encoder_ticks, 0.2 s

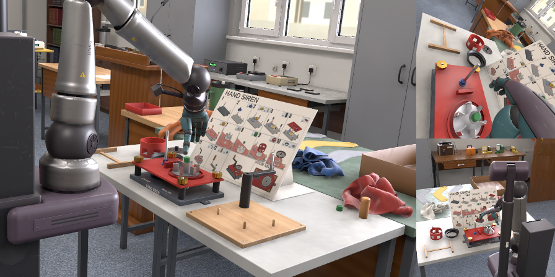R joints -35 7 -44 121 54 47 -95, 435 58 129, 0 0 -100, 63 77 0, 96, tips 15 -22 118, 21 118 116, 4 120 117, -13 118 115, -28 113 96. Torso joints 590. Base. Camera -405 -1067 489, 61 75 -23, 78 -61 8
1655,2133,1543,3420,2662,2585,963,96,15,-22,118,21,118,116,4,120,117,-13,118,115,-28,113,96,590,0,0,2048

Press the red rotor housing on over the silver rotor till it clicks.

1587,2199,1559,3377,2724,2548,1001,96,15,-26,116,21,115,119,4,116,121,-13,115,117,-28,113,96,591,0,0,2048
